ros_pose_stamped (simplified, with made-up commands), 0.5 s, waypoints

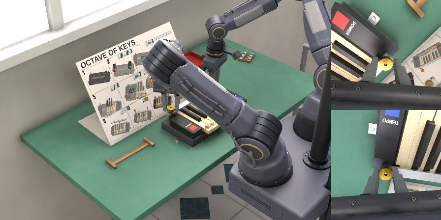R 465 -77 81, 0 0 -100, -25 97 0, 25. L 465 147 81, 0 1 -100, 82 57 0, 31. Base. Camera -578 1160 1132, 59 -56 -59, -70 -72 -2
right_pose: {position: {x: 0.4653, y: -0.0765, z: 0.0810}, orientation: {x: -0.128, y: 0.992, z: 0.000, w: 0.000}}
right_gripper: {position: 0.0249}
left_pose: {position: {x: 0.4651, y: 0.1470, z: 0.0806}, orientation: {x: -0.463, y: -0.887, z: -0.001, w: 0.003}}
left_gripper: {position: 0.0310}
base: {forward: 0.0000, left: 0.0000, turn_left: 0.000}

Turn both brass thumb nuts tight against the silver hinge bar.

right_pose: {position: {x: 0.4652, y: -0.0770, z: 0.0813}, orientation: {x: -0.061, y: 0.998, z: 0.000, w: 0.000}}
right_gripper: {position: 0.0000}
left_pose: {position: {x: 0.4650, y: 0.1478, z: 0.0802}, orientation: {x: -0.521, y: -0.853, z: 0.000, w: 0.003}}
left_gripper: {position: 0.0000}
